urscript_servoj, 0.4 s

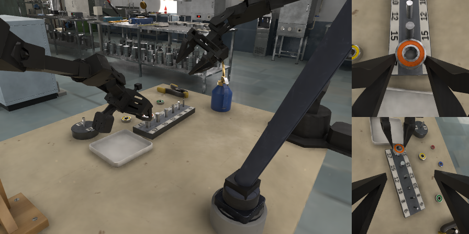R joints 26 -15 123 39 41 90, 365 -225 196, 32 62 -71, 93 -8 35, 64. L joints 54 39 72 29 37 133, 387 -74 61, 10 -63 -77, -99 -14 -2, 39. Camera -163 322 383, 65 -63 -43, -69 -73 2
servoj([0.4605, -0.2560, 2.1394, 0.6857, 0.7102, 1.5754]) # right
rq_move(7) # right
servoj([0.9358, 0.6811, 1.2486, 0.5110, 0.6395, 2.3148]) # left
rq_move(105) # left

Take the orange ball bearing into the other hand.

servoj([0.9351, 0.6880, 1.2534, 0.5216, 0.6302, 2.3024]) # left
rq_move(121) # left
